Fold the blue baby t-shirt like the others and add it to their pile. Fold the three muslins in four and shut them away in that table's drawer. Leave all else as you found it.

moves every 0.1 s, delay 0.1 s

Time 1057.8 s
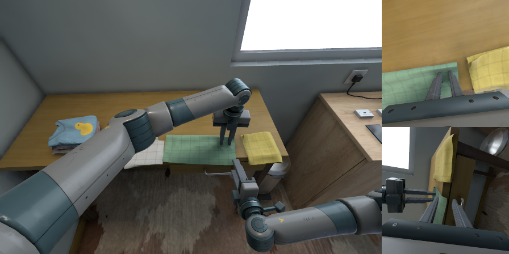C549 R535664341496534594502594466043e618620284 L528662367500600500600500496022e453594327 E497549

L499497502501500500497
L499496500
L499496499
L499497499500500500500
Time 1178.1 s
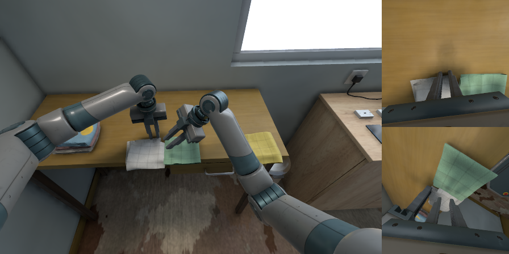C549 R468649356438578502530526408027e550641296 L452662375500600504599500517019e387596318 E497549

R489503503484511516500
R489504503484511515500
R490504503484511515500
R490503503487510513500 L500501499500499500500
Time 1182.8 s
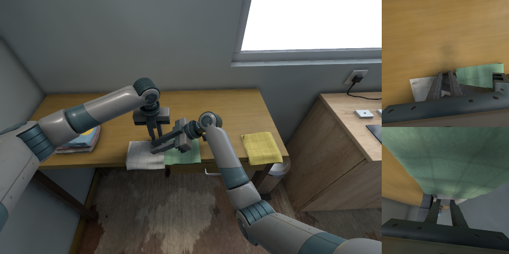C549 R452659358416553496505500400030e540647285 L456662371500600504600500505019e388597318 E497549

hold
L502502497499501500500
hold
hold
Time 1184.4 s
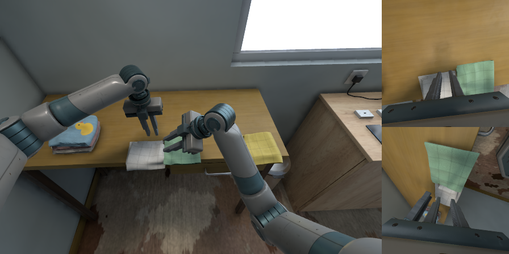C549 R469642350438575522503531405033e551648285 L452651371507600501600493505023e382592317 E497549

hold
hold
hold
hold
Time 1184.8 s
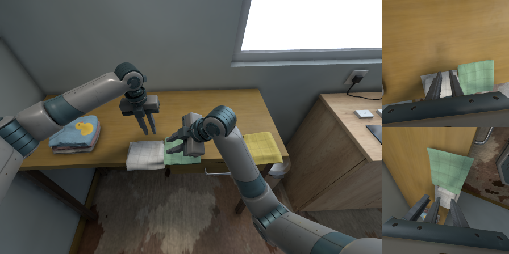C549 R471642348442577526504535406033e552648285 L450650371508600501600492505023e380591316 E497549

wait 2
B499500500
B493496500
B483489500
B471481500
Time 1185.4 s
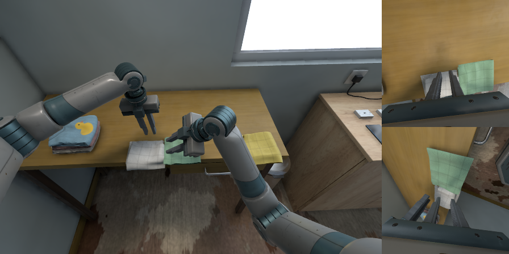C549 R472642348442578526505534406033e553648284 L451651371508600500600492505023e381591315 E497549

R504497495501500501500 B460475500
B453471500
B450469500
B451470501
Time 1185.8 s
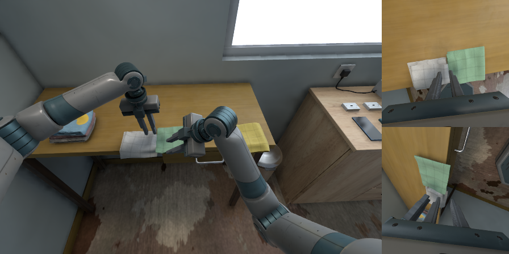C549 R472642348442577526504535406033e552648284 L451650371508600501600492505023e380591316 E497549

B455472501
B462476500
B472482500
B484490500
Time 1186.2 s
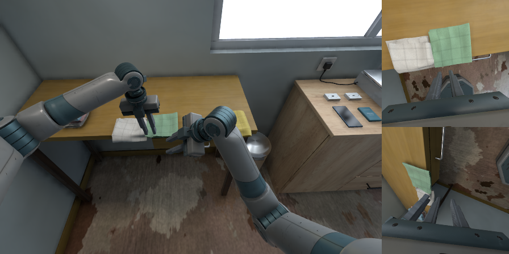C549 R471642349442577526504535407033e552648285 L450650372508600501600492505023e380591317 E497549

hold
hold
hold
hold
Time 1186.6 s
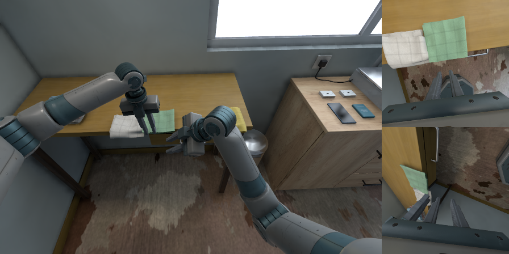C549 R471642349442577526504535406033e552648285 L450650372508600501600492505023e381591316 E497549

hold
hold
hold
hold
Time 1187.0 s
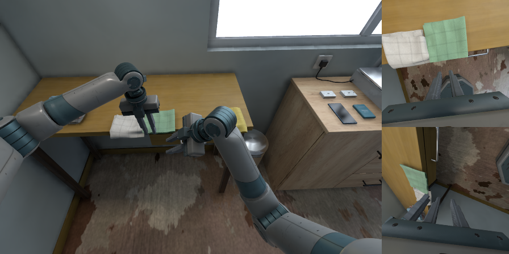C549 R471642348442577526504535407033e552648285 L450650371508600501600492505023e380591316 E497549

hold
hold
hold
R502499499501500499500 L498499498502502501500
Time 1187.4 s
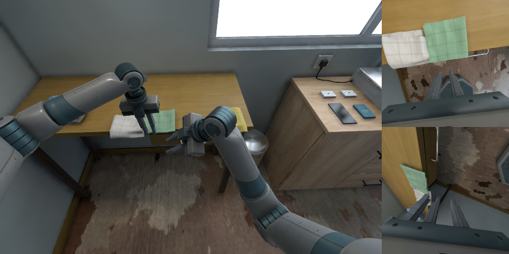C549 R471642348442577526504535406033e552648284 L450650371508600501600492505023e381591316 E497549

R504500499502501499500 L495499498503505502503
R505501500503502498500 L491499497505509503500
R507501500504502497500 L488499496507511505500
R508502501505503496500 L485499495508513506500
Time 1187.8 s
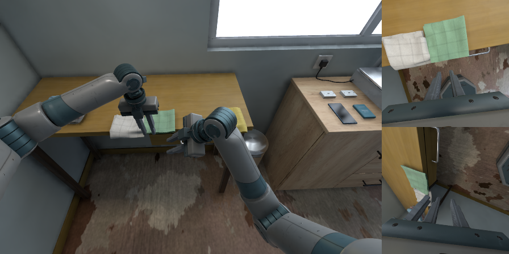C549 R472642348443577528504537407033e553648284 L449650371507600503600493500026e379591315 E497549

R510503501506503495500 L483500495509515507503
R511505502506503494500 L482500495510517507500
R511506503507503494500 L481500495511519508500
R511507505507504494500 L481500495512520508500
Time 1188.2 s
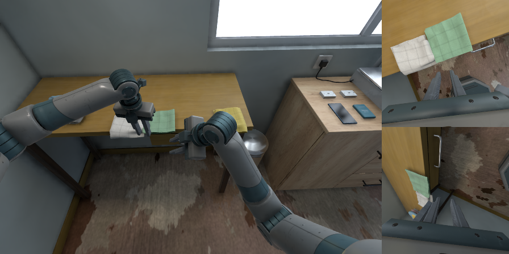C549 R475644349448578535503542409033e555649283 L443650370501599513598502482029e373589312 E497549

R511508505507504494500 L482500495512520508503
R512508506507504494500 L483501495512520508500
R512509506508504494500 L484501496512520508500
R512510507508504494500 L484501497512519508500
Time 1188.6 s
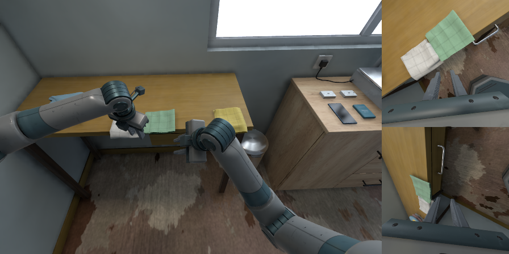C549 R479647351456579543502549413033e558649281 L437651369496596528591515461032e366588307 E497549

R511510507508503494500 L485501497512519508504
R511510508507503494500 L486501497512520508500
R511511508507504494500 L487501497512520508500
R511512508507504495500 L489502498513518510500
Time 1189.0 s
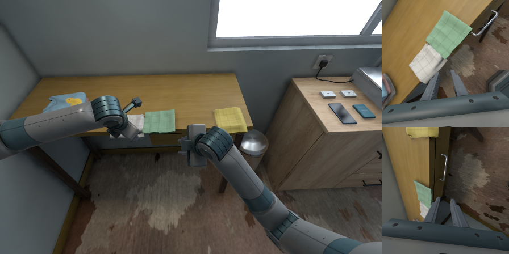C549 R482650354463577552503557418033e561650279 L431652368495591542577530444036e359588301 E497549

R511512508507504494500 L490502498514515512504e488502486
R512512508507504494500 L490503499515513513500e493504489
R512512509507504494500 L490504499516512514500e494506489
R511514510508505495500 L490506499516512514500
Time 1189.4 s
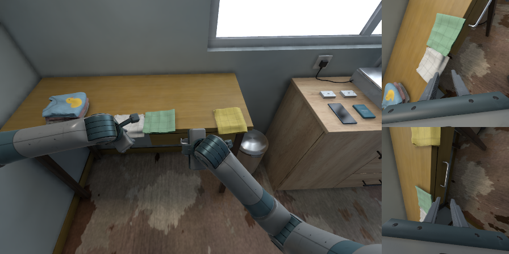C549 R486655357472575560503563422033e563651277 L427653368494582557560548437040e354588295 E497549

R510515511508505495500 L491507499516512514504
R510517513507505495500 L492507500516511514500
R510518514507505495500 L492508500516511515500
R511520516507506495500 L493509501517511515500
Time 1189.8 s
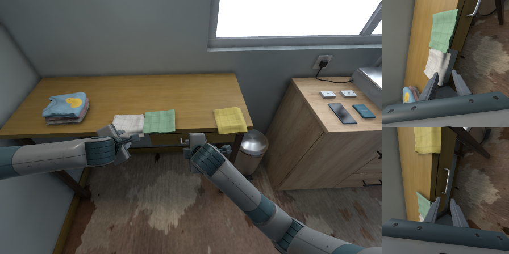C549 R489660361480571567503569428033e565652274 L423655368490568572542569440044e352591291 E497549

R511521516507506495497 L493510501517511515504
R510520517507505496500e496504492 L494510501516511514500
R509519516506505496500e495503493 L495510501515511513500
R508518515506505496500 L496509501513510512500
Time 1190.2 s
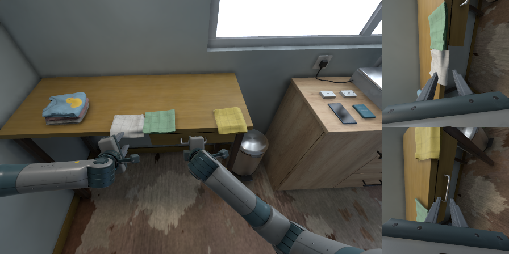C549 R493667367489566574503575433030e565653271 L421659369490551585521585451048e351597286 E497549

R507516513505504497500 L497508501511509510500
R506513511504503497500 L498507500509507508500
R505510508503502498500 L499505500507505506503
R503506505 L500503500505503504500
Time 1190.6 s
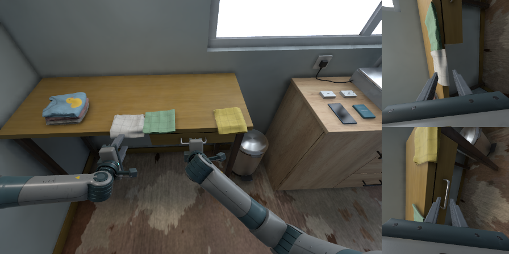C549 R495673372495562578503578438030e563654270 L419662369494538592505592462048e351600282 E497549

hold
hold
hold
hold
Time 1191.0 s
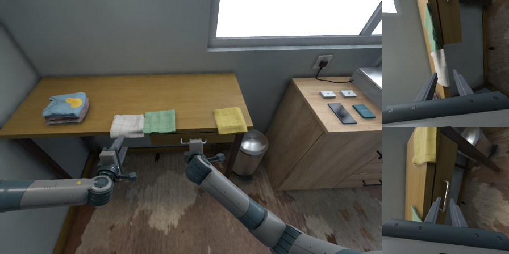C549 R495675374497561579503579439030e563654269 L419663370496534594501594466051e351601281 E497549

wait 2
R501502503
R501505507
R500508511
R500510514
R500511515
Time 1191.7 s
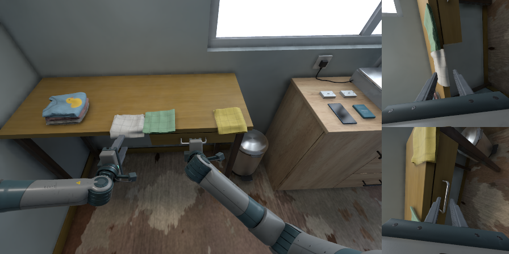C549 R495677376497561579503579439030e563653271 L419663370496534594501594466051e351601282 E497549

R500511515
R500510513
R500509511
R501506507
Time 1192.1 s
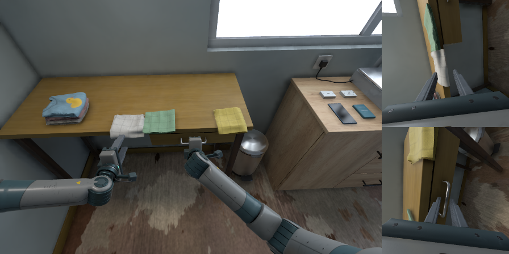C549 R495681381497561579503579439030e561653273 L419663370496534594501594466051e351601281 E497549

hold
hold
R500499500501500500470
hold
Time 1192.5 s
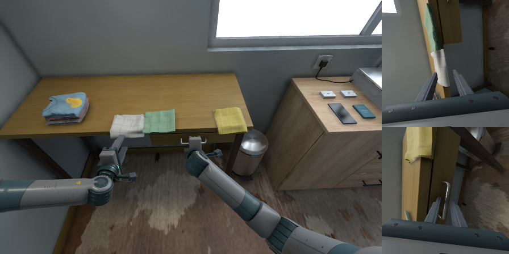C549 R495683383497561579503579439030e561652274 L419663369496534594501594466051e351601281 E497549

R500499499
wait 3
R501497495
R501497489
R501498480
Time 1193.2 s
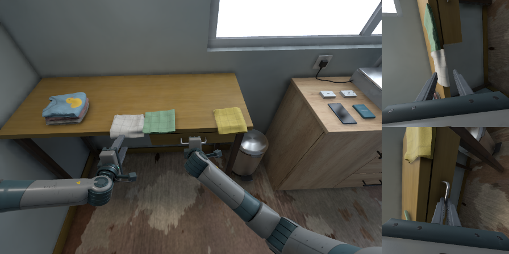C549 R495683383497561579503579439010e561652274 L419663369496534594501594466051e351601281 E497549

R502498473
R502498467
R502498465
R502498464
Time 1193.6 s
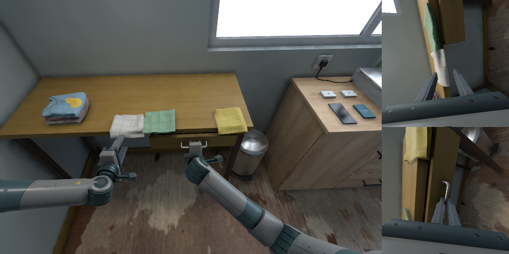C549 R495683376497561579503579439010e562654268 L419663369496534594501594466051e351601281 E497549

R502498463
R502498463
R502498463
R502498463
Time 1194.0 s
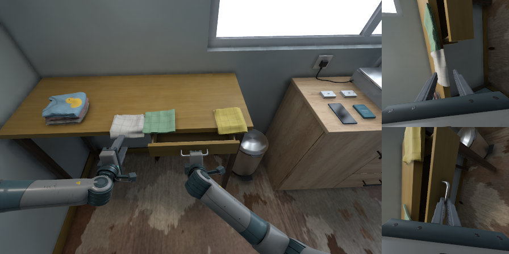C549 R496683364497561579503580439010e565656259 L419663369496534594501594466051e351601281 E497549

R502499463
R502499463
R502499463
R502499463e507502477
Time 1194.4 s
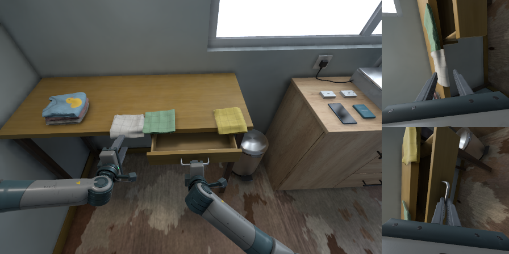C549 R496683353497560580503580440010e567657251 L419663369496534594501594466051e351601281 E497549

R502499463e507501477
R502499465
R502499467
R502499472
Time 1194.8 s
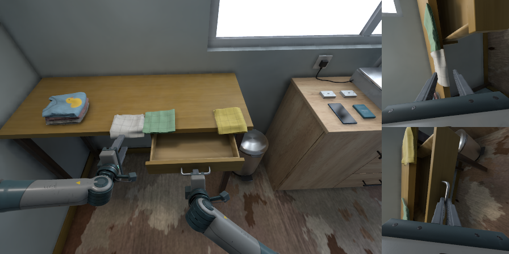C549 R497683342497560580503580440010e569658242 L419663369496534594501594466051e351601281 E497549

R501499477
R501499485
hold
hold
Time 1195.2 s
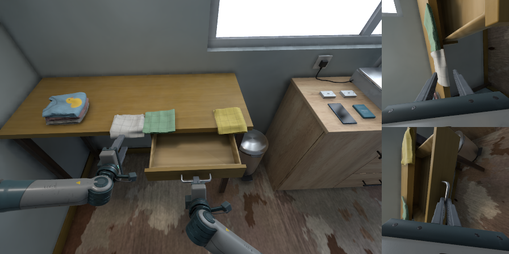C549 R497683335497560580503580440010e570658237 L419663370496534594501594466051e351601282 E497549

hold
R501499492
R501499487
R501499484
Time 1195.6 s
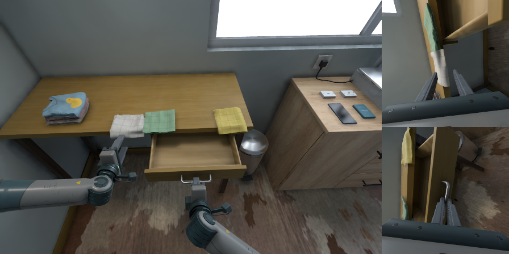C549 R497683333497560580503580440010e571658236 L419663370496534594501594466051e351601281 E497549

R501499484
R501499488
hold
hold
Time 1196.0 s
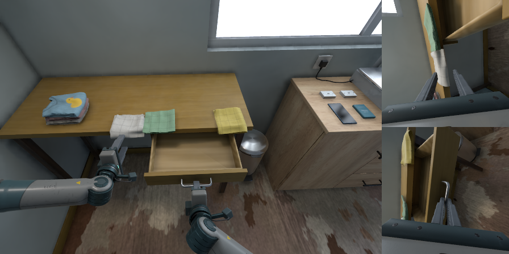C549 R497683330497560580503580440010e571658233 L419663370496534594501594466051e351601282 E497549

hold
R500500492
R501500488
R501500485
R501500485
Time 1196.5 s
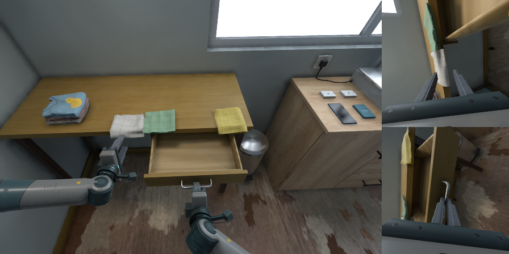C549 R497683328497560580503580440010e571658232 L419663370496534594501594466051e351601281 E497549

R501500489
hold
hold
hold
R500500492
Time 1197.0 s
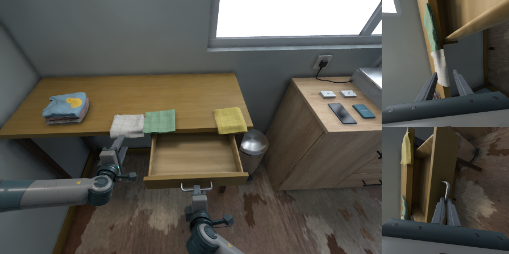C549 R498683326497560580503580440010e572657230 L419663370496534594501594466051e351601282 E497549

R501500488
R501500485
R501500485
hold
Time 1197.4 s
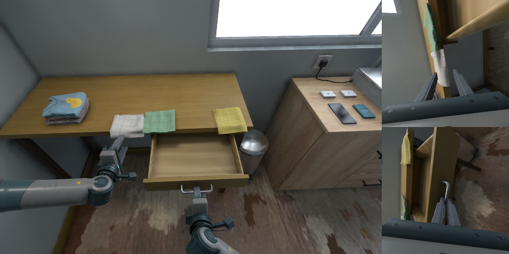C549 R498683323497560580503580440010e572657228 L419663370496534594501594466051e351601282 E497549

hold
R500500495
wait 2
R500500498
R500500500499500500518
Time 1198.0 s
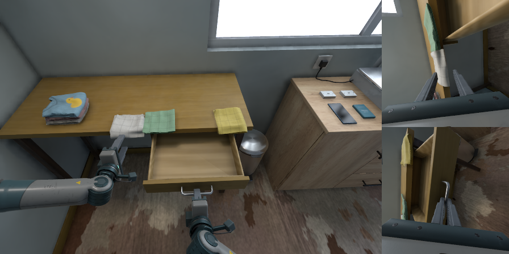C549 R498683322497560580503580440010e572657226 L419663370496534594501594466051e351601282 E497549

hold
hold
hold
R501498498
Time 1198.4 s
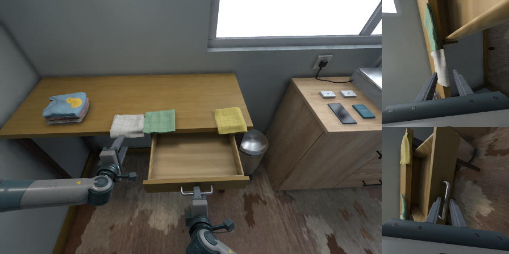C549 R498683322497561579503579439028e572657227 L419663370496534594501594466051e351601282 E497549

R501494492
R502488485e502499493
R502483478500500500503e502498488
R502481475e502498486
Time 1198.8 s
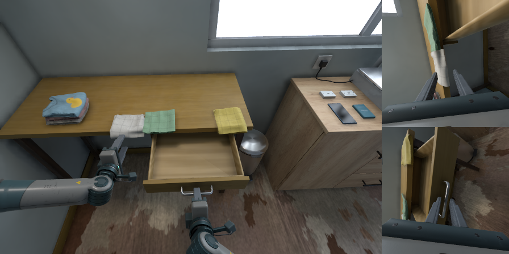C549 R498681319497561579503579439029e572657226 L419663370496534594501594466051e351601282 E497549

R502486481
R501492490
hold
hold
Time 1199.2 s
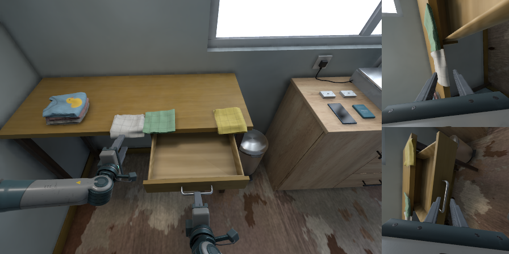C549 R498677314497561579503579439031e573656222 L419663370496534594501594466051e351601282 E497549

hold
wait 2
R503491500500500501500 L506492498499500500500
R506482502500500501503 L513485497498501500500e501493508
R510472505500499501500 L522477495497502500500e503491513
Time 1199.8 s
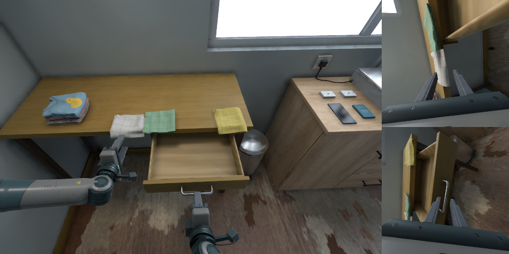C549 R498676314497561579503579439031e573656222 L419663370496534594501594466051e351601282 E497549

R513465507 L530473495496502499500
R517462510500498501500 L538478495495502499500
R520463513501498502504 L544484497495503499500
R525471518501498502500 L550492499496503499500e528510527
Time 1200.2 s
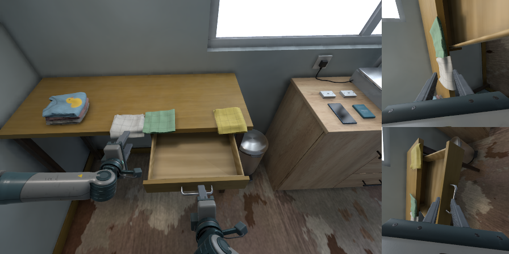C549 R502665316495561579503579439034e574657225 L428655369498538592501592462051e353599287 E497549

R528481521502498502500 L555496500e535515530
R532488526503498502500 L558499500498502499500e541518530
R536491529503497502504 L560499500498502499500e544519529
R539492533504497502500 L561499500498503498500e547517528
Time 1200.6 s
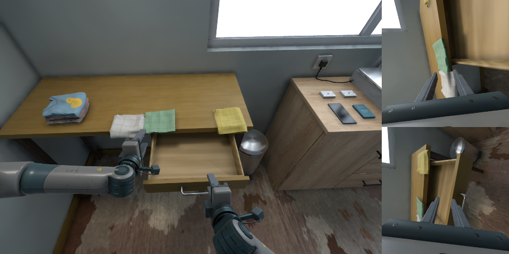C549 R511658323492560580503580440038e583655232 L446654368501542591501591458051e364603296 E497549

R540493536504497502500 L562499500e549517527
R541494539504497502500 L563499501499503498500e551516525
R541495541503497502503 L563499501e553515523
R540496541503498502500 L562499501498503499500
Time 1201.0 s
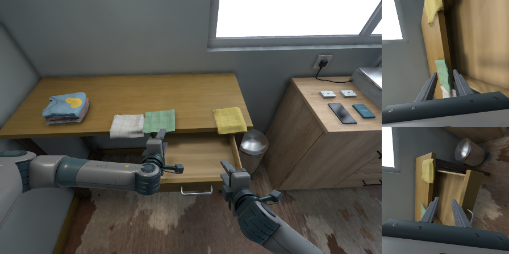C549 R524655335487556582503583444042e600648239 L467654369505544590502590456051e380609306 E497549

R538496542503498502500 L562499501
R534497541504498502500 L560500501498503499500
R531498541504498502503 L559500501e552508514
R527503541503498501500 L557502504499502498500e550506512
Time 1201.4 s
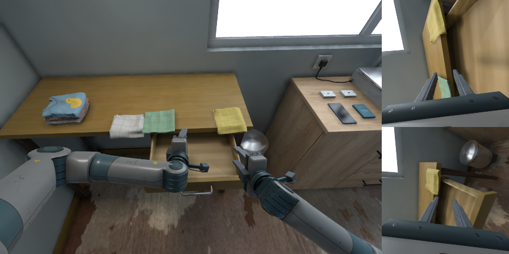C549 R537655350484553583503585447045e615638246 L488654370507545589501589454051e398614312 E497549

R525507542503498501500 L555504506499502498500e550505510
R523511543503498501500 L553510511e548505506
R521514542503498501500 L550515515500502499500e546505504
R518515539503499501500 L545518517500502499500e542504502
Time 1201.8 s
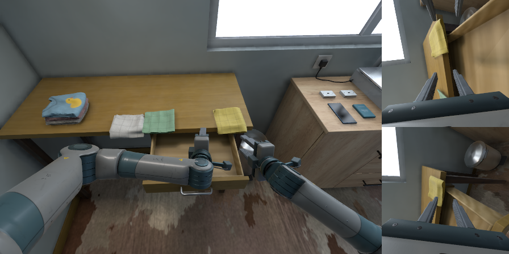C549 R546657365481549585502587450048e621632251 L507656372510546588502588453051e416616315 E497549

R514515535503499501503 L539518517500502499500
R510513529 L532515514500502499500
R507510522502499500500 L524512511
R504506513 L514507506
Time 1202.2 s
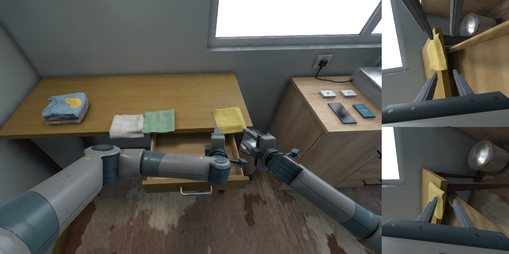C549 R551662377479547586502588453051e621630256 L521662378512546588502588453051e430618315 E497549

L506503502
hold
hold
hold
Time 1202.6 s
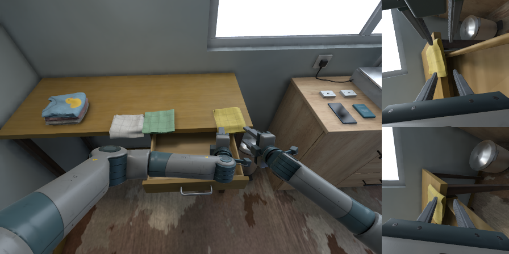C549 R552664381479546586502589454051e621630257 L525664380513546588502588453051e433618315 E497549

hold
hold
R498498499 L498499499
L497499499
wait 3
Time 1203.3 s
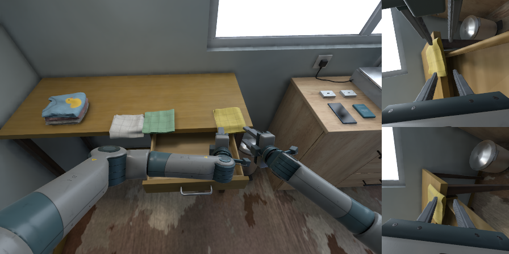C549 R552664381479546586502589454051e621630257 L525664380513546588502588453051e433618315 E497549

R498497504500500500505 L501500504500500500505
R496495508500500500509 L502502508500500500509
R496495513 L502502513
R497496515 L500502516
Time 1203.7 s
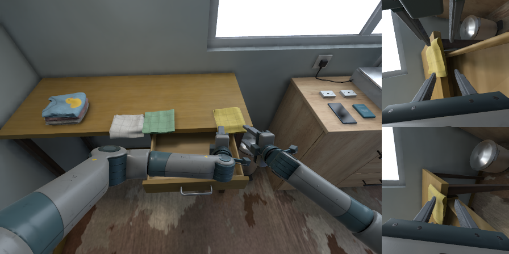C549 R552664382479546586502589454060e620630259 L525664381513546588502588453060e433618315 E497549

R498497517 L500500517
R498498517 L499499518
R498498516 L499498516e503492506
R498498514500500500495 L498497514500500500495
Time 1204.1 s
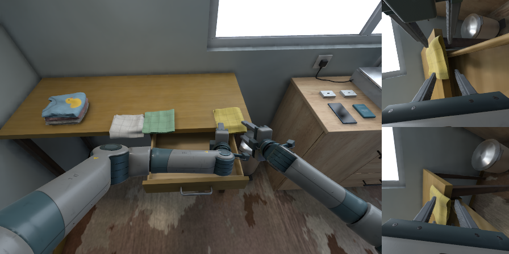C549 R551663388479546586502589454060e619630264 L526665387512546588501588453060e435617316 E497549

R498496509 L499495509
R499494503500500500493 L499492503500500500492
R500492498 L500489498
R500491497501500500490 L499487496500500499490
